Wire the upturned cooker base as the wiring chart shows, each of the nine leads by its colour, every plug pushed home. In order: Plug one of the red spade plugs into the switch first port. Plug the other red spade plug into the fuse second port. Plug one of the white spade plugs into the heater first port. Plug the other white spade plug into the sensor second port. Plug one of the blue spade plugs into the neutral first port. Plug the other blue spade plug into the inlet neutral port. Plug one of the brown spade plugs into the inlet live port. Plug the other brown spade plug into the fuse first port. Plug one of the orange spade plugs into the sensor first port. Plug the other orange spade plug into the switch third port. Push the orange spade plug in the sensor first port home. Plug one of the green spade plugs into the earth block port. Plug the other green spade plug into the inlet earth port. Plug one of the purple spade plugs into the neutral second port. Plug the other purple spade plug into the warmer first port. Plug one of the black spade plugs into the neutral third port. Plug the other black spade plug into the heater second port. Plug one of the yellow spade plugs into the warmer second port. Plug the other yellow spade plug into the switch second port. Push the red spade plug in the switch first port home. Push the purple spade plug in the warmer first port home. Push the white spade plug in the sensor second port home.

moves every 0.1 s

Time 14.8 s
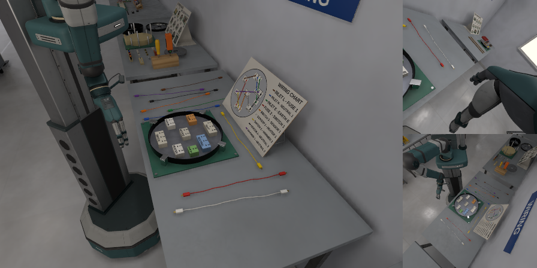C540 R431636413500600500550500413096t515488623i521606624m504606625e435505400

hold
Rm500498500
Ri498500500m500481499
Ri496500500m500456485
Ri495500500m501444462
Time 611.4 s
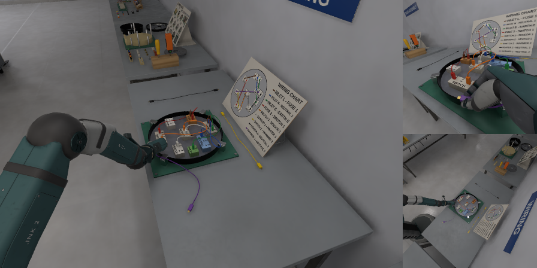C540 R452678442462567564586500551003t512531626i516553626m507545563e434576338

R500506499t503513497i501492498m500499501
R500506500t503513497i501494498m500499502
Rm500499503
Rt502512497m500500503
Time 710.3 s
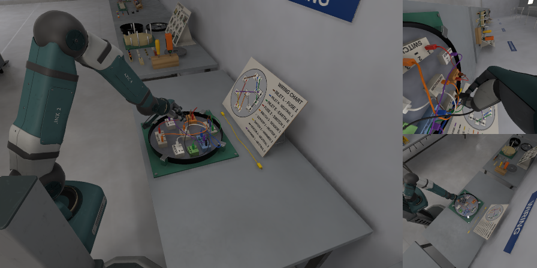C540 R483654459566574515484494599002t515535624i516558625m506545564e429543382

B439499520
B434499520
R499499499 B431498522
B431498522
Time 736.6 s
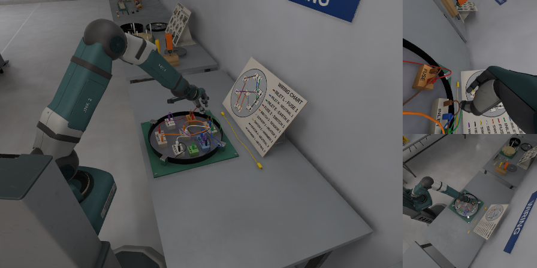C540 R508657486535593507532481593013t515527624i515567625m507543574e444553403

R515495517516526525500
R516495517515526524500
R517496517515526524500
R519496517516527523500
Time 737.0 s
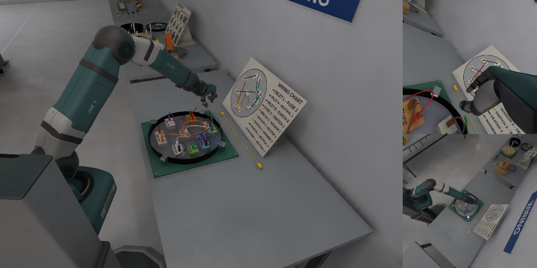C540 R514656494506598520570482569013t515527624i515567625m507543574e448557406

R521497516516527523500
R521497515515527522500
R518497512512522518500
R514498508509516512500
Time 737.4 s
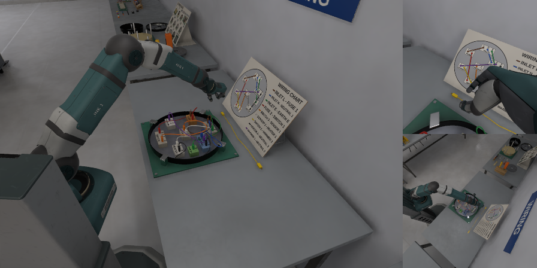C540 R521654501488591540593496536013t515527624i515567625m507543574e453563409

R508499504505508506500
R503499501502503502500
hold
hold
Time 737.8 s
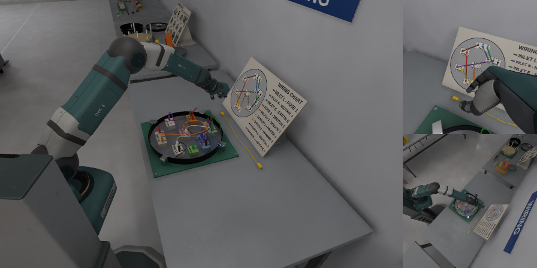C540 R523654502486588545596500529013t515527624i515567625m507543574e453564409

hold
hold
R507510507
R515522515499499499500
R523536524
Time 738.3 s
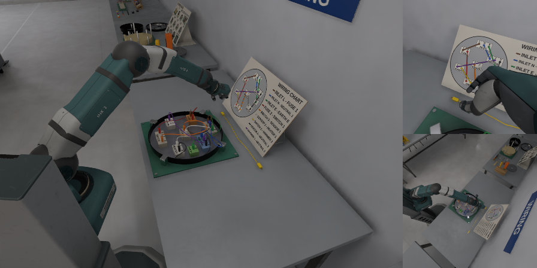C540 R525658505486588545596500529013t515527624i515567625m507543574e456570412

R527543527499499499500
R521545523
R513542516500499499500
R506533509
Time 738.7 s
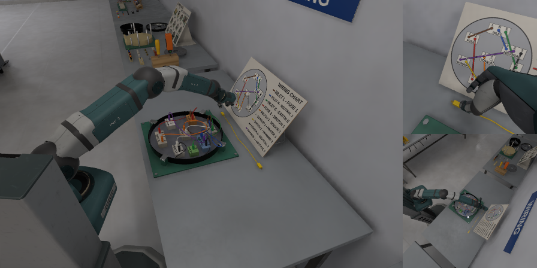C540 R534675514486589543595500531013t515527624i515567625m507543574e462592419

R502524504
R500513502
hold
hold
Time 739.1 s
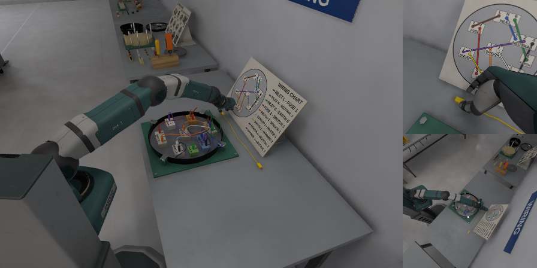C540 R534682515486589543595500531013t515527624i515567625m507543574e463598421

hold
hold
R499504502t500501500
R498510505501500501500t501505499i501496499m500500499
R497514506t500501500i500500501m499500500
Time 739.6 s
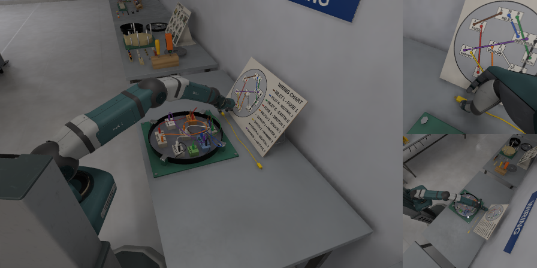C540 R534685517486589544595500531010t515529624i516565625m507543574e463600421

R498515506t500505499i500496499m500500499
R499513503t501508498i501492498m500500497
R499510501t500499501i500499500m500500501
R500505500t500502500i500497500m500501500
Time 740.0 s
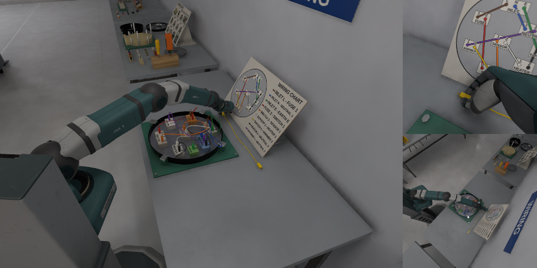C540 R533688518486588544595500531003t516534623i516562624m506543573e463605422

Rt500505499i501494499m500500497
Rt500507498i501491497m500500497
Ri501493498m500500497
R500504500t499505499i500496499m500500497
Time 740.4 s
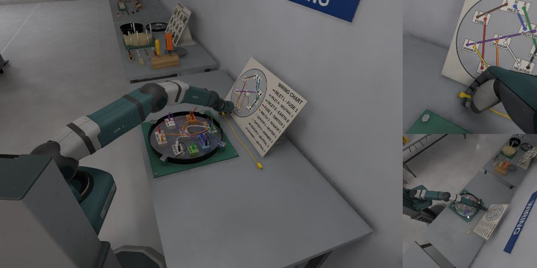C540 R533688518486588544595500531001t517535623i517559624m506544570e463605422

Rt499506499i500495499
Ri500494498m500500497
Rt500507498i501493498m500500497
Rt500508498i501492498m500500497
hold
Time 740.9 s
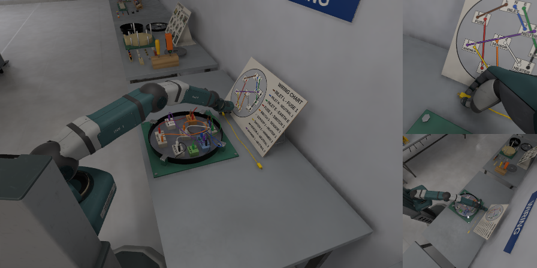C540 R533688518486588544595500531001t516535623i516559624m507544565e463605422

Rm500501498
hold
R500503500
R500500499
R500493499
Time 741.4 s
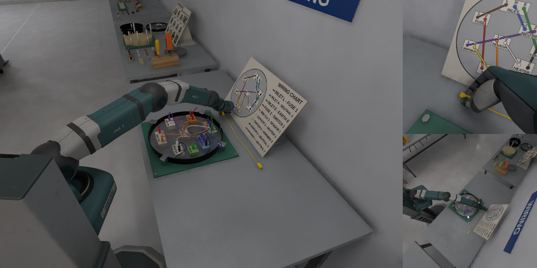C540 R533688518486589544595500531001t516535623i516559625m507545563e463605422

R501483498500501500500
R503469494501502500500t500505499i501495499m500500499
R506457487502504500500t500503500i501498500m499500500
R508449479503506501500i500498499m500500501
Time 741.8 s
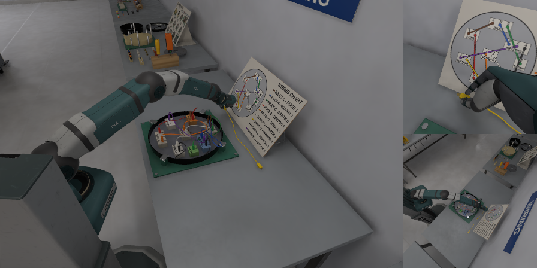C540 R535674514487587547596500528002t516535624i516559625m506545563e463594420

R510446473504507501500t500504499i500497499m500500502
R511444471505507501500t500505498i500495498
R511444470505507501500t501506498i501494498m500500499
R510444470505507501500t501507498i501493498
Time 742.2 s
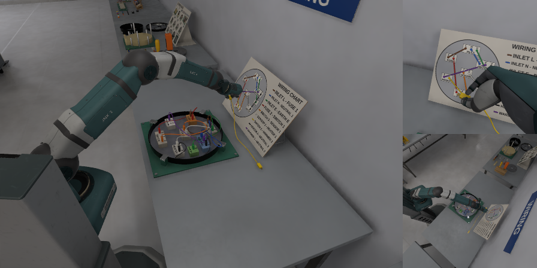C540 R539651503492584554599499517001t515535624i516559625m506545564e460574411

R509444470505507501500t501508498i501492498
R508444470505507501500t501509497i501492497
R508445470505507501500t500505498i501495498
R508447471505507501500t499498502i499502502m500499511
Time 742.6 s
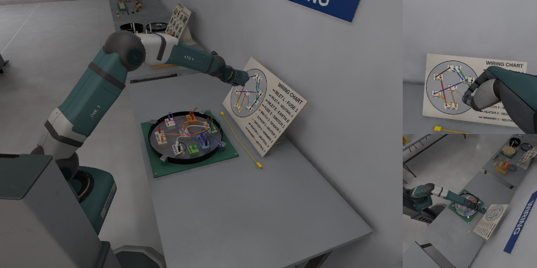C540 R543628490497579561600498506000t516541622i517553623m507545563e455558400

R505465481i499503503
R502487492501502500500t499499502i499502502
Rt499502501i500497501
Rt500504500i501495500
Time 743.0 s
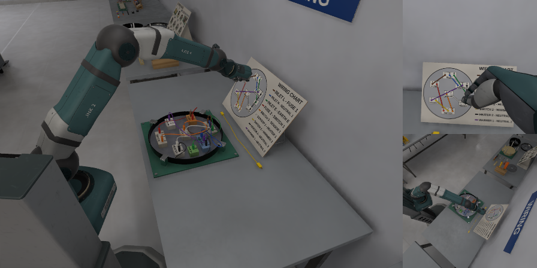C540 R544622487499578563600499503000t515540625i516555626m507544574e453553396

Rt500502499i500496499
Rt501508498i502491497m500500499 B500500500
Rt501513496i502487495m500500497
R500500500t500505499i500498499
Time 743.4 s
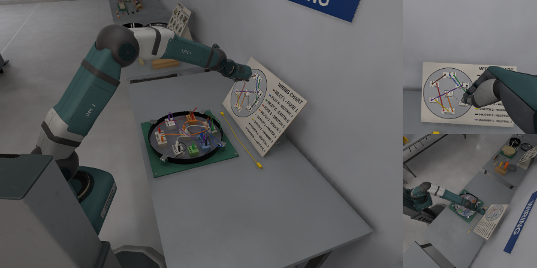C540 R544622487499578563600498503000t515540625i517549625m507544572e453553396

Rt500503499i500502500m500500497
Rm499500500
Rt500503499m500500502
hold
Rm500500502
hold
Ri500502500m500500501
Rm500500501
hold
hold
hold
hold
hold
Rt501502499
hold
Rt500503499
Rt500504499i500501500
hold
hold
Rt500503499
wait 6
Rm500500499
hold
hold
hold
hold
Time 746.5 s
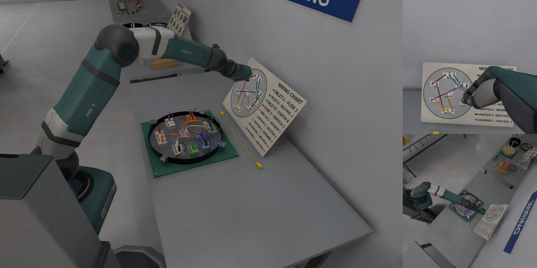C540 R544622487499578563600498503000t515539625i518550625m506544573e453553396

hold
hold
Ri500502500
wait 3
R498510506499499500500t500502499i500503500
R497521512498497500500t500496500i499509502m500500501
R495536521496495500500t500488500i498517502
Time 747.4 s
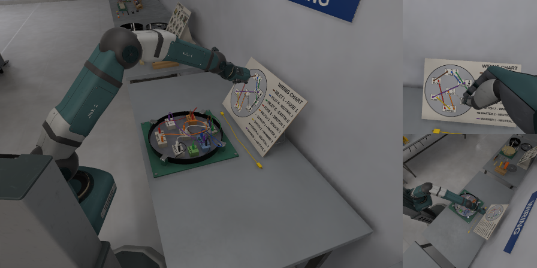C540 R543628490498579561600499506000t514537625i517552626m506544574e454555398

R493546526495494500500t500486499i498520501
R491552529495493500500t500490499
R490552530495492499500
R489552529495492499500i499502498
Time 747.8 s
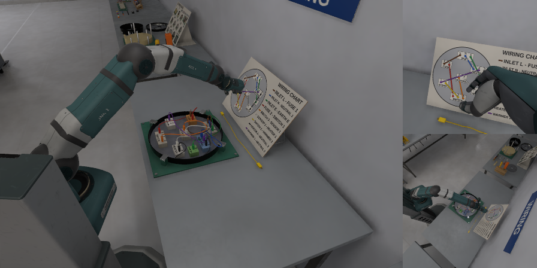C540 R539649502492584554599499517016t514526624i516570626m506544574e459568408

R488552529495493499500
R489552528496493500500t500500501
R489550526496493499500
R492545519498495499500t501501500
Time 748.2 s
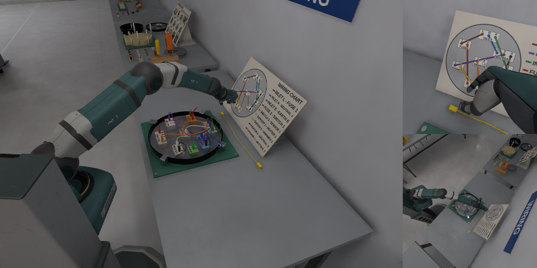C540 R534670513487587547596500527016t515525624i515569625m506544574e462585417

R494539512499497500500
R497529507500499500500
R499520504
R500510501
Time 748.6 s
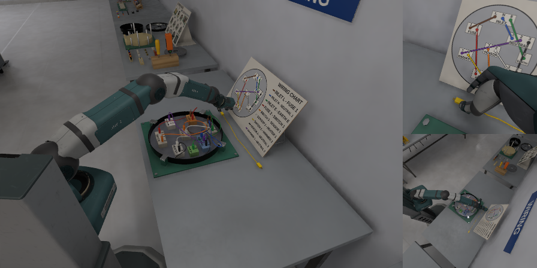C540 R533681515486587546596500528015t515526624i515569625m506544574e463596420

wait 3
R500500500
hold
hold
R499505503500499500500
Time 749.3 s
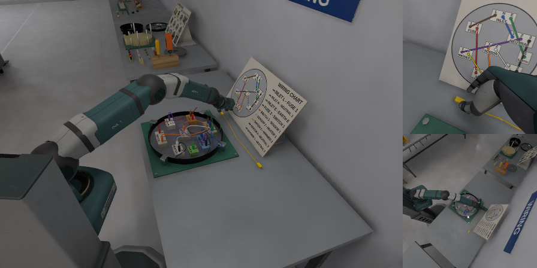C540 R533682515486587547596500528015t515526624i515569625m506544574e463597420

R498510506t500504499i500496499m500500499
R498514508500499500500t500499500i500501500m500500501
R498515507500499500500t500503500i500497500m500500499
R499513504t500507499i501494499m500500497
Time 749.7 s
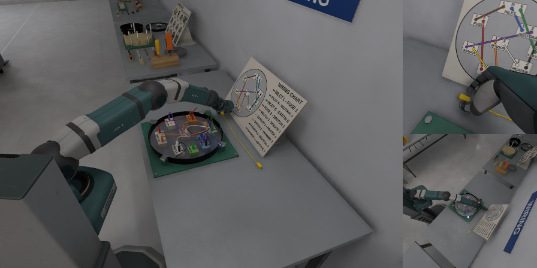C540 R532688518485588546595500530012t515528624i515567625m506544574e463603422

R499510502t501510498i502491498
R500506500t500498500i500502500m500500501
Rt499500500i499500500m500500502
Rt499503499i500496499m500500498
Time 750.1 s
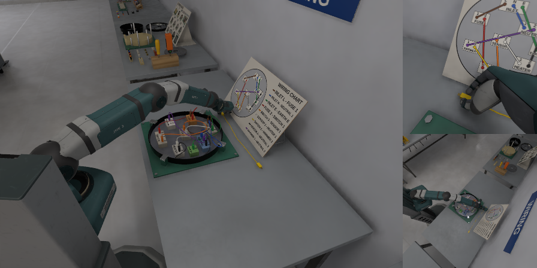C540 R533688518486587547595500530005t517532623i516562624m506544573e463605422

Rt499506499i500494499
hold
Rt499505499i500495499m500500497
Rt499506499i501494499m500500497
Rm500500497
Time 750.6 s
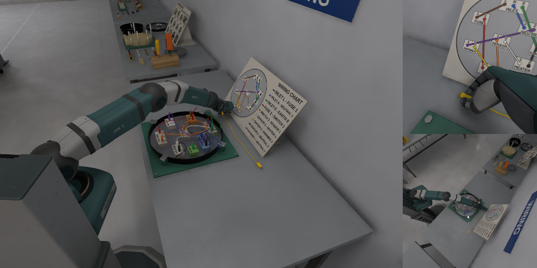C540 R533688518486587547596500530002t517534623i516559624m506544568e463605422

Rt499507498i501494498m500500497
hold
Rt499508498i501493498m500500497
hold
R500503500
R500500500m500501499
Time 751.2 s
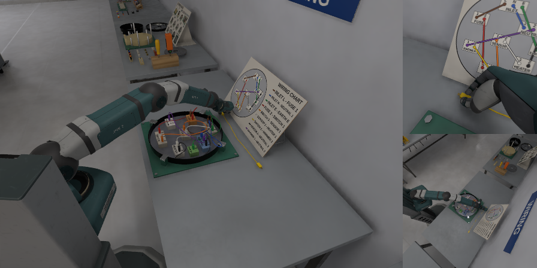C540 R533688518486587547596500530001t517535623i517558624m507544563e463605422

R500493500
R501484499
R503469494501501500500t499504499i500495499
R505458488502503500500t500501500i500498500
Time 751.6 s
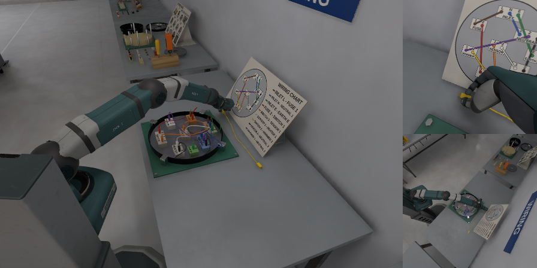C540 R533682518486587547596500529002t516535623i516558624m507545563e463599421

R508450480503505500500t501502500m500500502
R510447474504507501500t501504499i500496499
R511445471504507501500t501506498i500495498m500500501
R511444471504507501500t501507498i501494498m500500499
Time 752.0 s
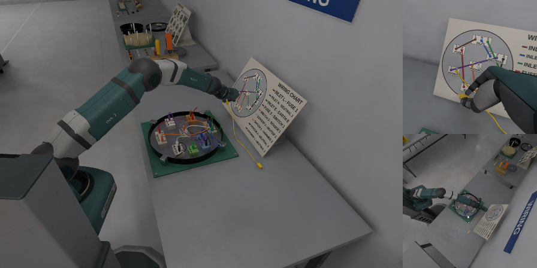C540 R537661508490584553598499521000t516536623i516556624m507545564e461579414

R510445470504507501500t500506498i501494498
R509445470504507501500t500505499i501495499
R508455475503506501500t498497503i499503503m500499511
R504476487i499503503
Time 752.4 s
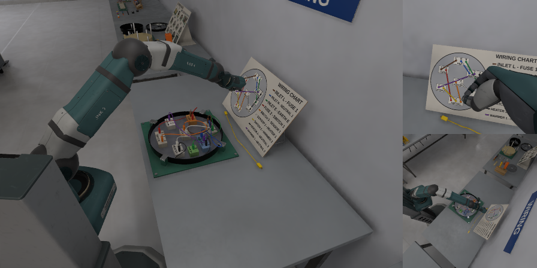C540 R541639497495581559599499511000t516540622i517553624m507544565e457563404

R501495497500501500500t499499502i500500502
R500501501500500500500t500504501i501495500
Rt500506500
Rt500506498i501493498
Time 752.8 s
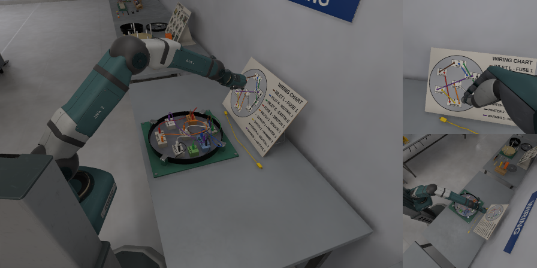C540 R541637496495581559599499510000t515540625i517553626m507543574e457562404

R500501500t501510496i502489496m500500497
R500501500t500505498i500494498
Rm500500497
Rm500500497
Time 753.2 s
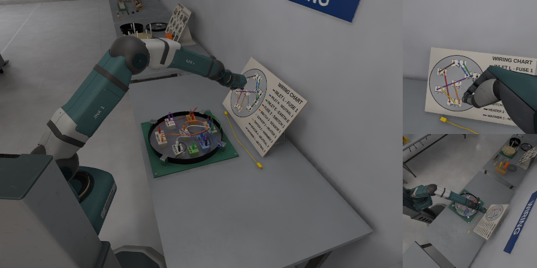C540 R541638496495581559599499510000t515541624i517552626m507544571e457562404

Rm500500497
Ri501495498 B503500505
Rt501504498 B510500516
Ri501496499 B521501533
